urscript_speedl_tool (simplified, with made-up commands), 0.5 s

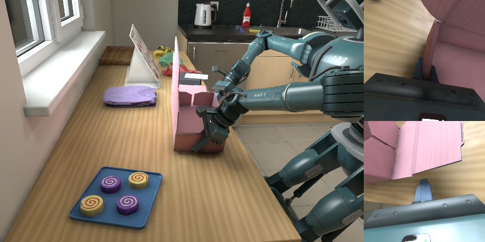R 136 456 1103, -62 67 -41, -32 26 91, 0. L 62 462 777, -54 83 16, -8 -24 97, 9. Base. Camera 488, 2 43 90, 100 -4 0

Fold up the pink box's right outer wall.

right: speedl(in_tool([0.012, 0.005, 0.015, 0.00, 0.00, 0.00]), a=5)
right: rq_move(254)
left: speedl(in_tool([-0.005, 0.007, 0.004, 0.22, -0.01, 0.14]), a=5)
left: rq_move(255)
set_base([0.000, 0.000, 0.000])
